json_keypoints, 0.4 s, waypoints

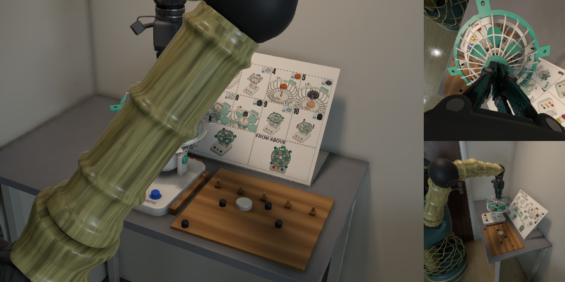R 640 -239 1082, 0 0 -100, 100 7 0, 5. Camera -397 -619 1543, 84 22 -49, 28 -96 4
{"arm": {"points": [640.8, -238.8, 1202.0, 628.0, -240.2, 1082.1, 652.7, -238.4, 1082.0]}}

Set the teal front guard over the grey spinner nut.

{"arm": {"points": [639.4, -238.4, 1177.3, 629.6, -240.2, 1057.3, 649.5, -238.7, 1057.3]}}
